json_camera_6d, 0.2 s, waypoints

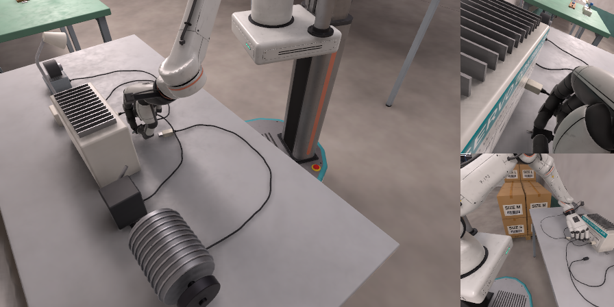R -266 -62 867, -26 74 62, -60 -63 49, 0, tips 18 53 153, 26 82 157, 9 64 89, -14 62 79, -31 59 72. Base. Camera 1457, 0 -70 -71
{"arm": {"position": [-0.266, -0.062, 0.867], "rotation": [-0.753, 0.247, -0.609, -0.604, -0.628, 0.491], "gripper": 0.000, "thumb": [0.018, 0.053, 0.153], "index": [0.026, 0.082, 0.157], "middle": [0.009, 0.064, 0.089], "ring": [-0.014, 0.062, 0.079], "little": [-0.031, 0.059, 0.072]}, "base": [0.000, 0.000, 0.000]}

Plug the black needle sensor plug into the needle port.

{"arm": {"position": [-0.261, -0.049, 0.879], "rotation": [-0.759, 0.245, -0.603, -0.613, -0.582, 0.535], "gripper": 0.000, "thumb": [0.022, 0.061, 0.150], "index": [0.028, 0.072, 0.152], "middle": [0.009, 0.064, 0.090], "ring": [-0.015, 0.061, 0.079], "little": [-0.030, 0.059, 0.073]}, "base": [-0.001, 0.001, 0.000]}
